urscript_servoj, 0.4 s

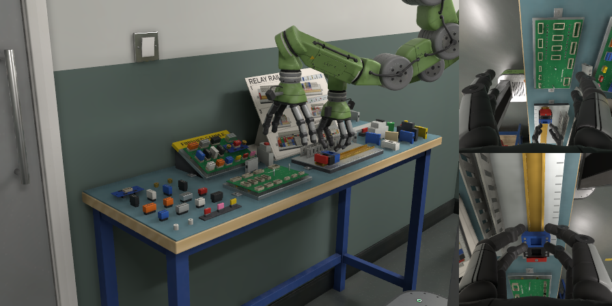R joints -62 15 32 52 138 121 20, 319 240 67, 1 0 -100, -100 1 -1, 30, tips 18 -23 146, 18 23 145, -18 22 146, -18 -22 146. L joints 58 -25 74 64 120 148 -121, 279 519 163, 0 0 -100, 100 -4 0, 126, tips 18 74 147, 18 -74 147, -18 -74 147, -18 74 147. Torso joints 829. Base. Camera -643 1619 545, 70 -66 -29, -69 -73 -1
servoj([-1.0736, 0.2531, 0.5567, 0.9006, 2.4129, 2.1101, 0.3573]) # right
rq_move(194) # right
set_thumb([0.018, -0.023, 0.146]) # right
set_index([0.018, 0.023, 0.145]) # right
set_middle([-0.018, 0.022, 0.146]) # right
set_ring([-0.018, -0.022, 0.146]) # right
servoj([1.0161, -0.4367, 1.2956, 1.1125, 2.0904, 2.5864, -2.1127]) # left
rq_move(0) # left
set_thumb([0.018, 0.074, 0.147]) # left
set_index([0.018, -0.074, 0.147]) # left
set_middle([-0.018, -0.074, 0.147]) # left
set_ring([-0.018, 0.074, 0.147]) # left
set_torso([0.829])
set_base([0.000, 0.000, 0.0000])

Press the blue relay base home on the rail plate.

servoj([-1.0754, 0.2632, 0.5472, 0.8935, 2.4187, 2.1006, 0.3646]) # right
rq_move(219) # right
set_thumb([0.018, -0.016, 0.145]) # right
set_index([0.018, 0.014, 0.143]) # right
set_middle([-0.018, 0.012, 0.143]) # right
set_ring([-0.018, -0.013, 0.143]) # right
set_base([0.000, 0.000, -0.0001])
